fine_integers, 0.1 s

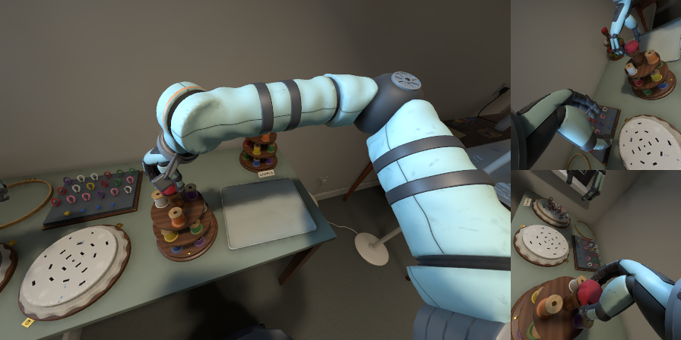R 487 44 224, -1 0 -100, 71 71 -1, 40, tips 11 13 104, 21 65 105, 6 65 105. L 466 295 272, 0 -1 -100, -82 57 0, 39, tips 12 -13 104, 20 -65 105, 5 -65 105. Base. Head -20 31. Camera 211 -29 520, 64 -29 -71, -33 -94 9
48682,4417,22403,-12009,-28954,99,3996,1126,1257,10447,2061,6498,10528,588,6528,10538,46589,29500,27169,14541,-27791,106,3883,1238,-1349,10423,2006,-6497,10543,541,-6488,10515,0,0,0,-3457,5455

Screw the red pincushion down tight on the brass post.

48691,4467,22461,-17782,-25842,66,2555,1536,3650,9947,1895,5285,10326,544,5267,10224,46581,29508,27172,14544,-27796,102,3943,1251,-1352,10423,2006,-6563,10540,537,-6459,10513,-5,-11,-1,-3452,5455
